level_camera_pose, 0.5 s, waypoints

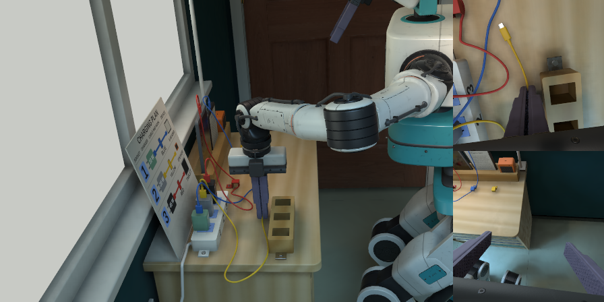R 292 432 1611, -52 85 -6, 17 17 97, 128. L 15 697 1070, 0 100 0, 99 0 -14, 2. Camera 709, -5 44 90, 99 10 0
R573608653448585494517517597128 L504674518500600500599500486002

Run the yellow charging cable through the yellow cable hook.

L504674517500600500598500478000
